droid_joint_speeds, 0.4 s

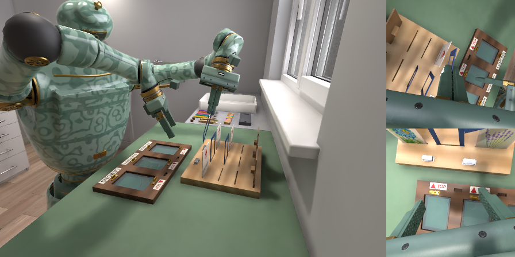R joints 135 7 -103 113 104 -70 93, 471 91 125, 33 31 -89, 61 -79 -5, 92. L joints 118 33 -77 82 143 -104 29, 615 106 211, 3 -45 -89, -83 -51 22, 0. Torso joints 143. Base. Camera 926 -443 377, -53 78 -34, 82 57 2

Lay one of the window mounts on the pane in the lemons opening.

[-0.14, 0.51, 0.10, 0.41, -0.88, 0.25, -0.21, 0.17, -0.21, 0.55, -0.01, 0.70, 0.04, 0.48, 0.53, 1.00, -0.001, 0.000, 0.000, 0.000]
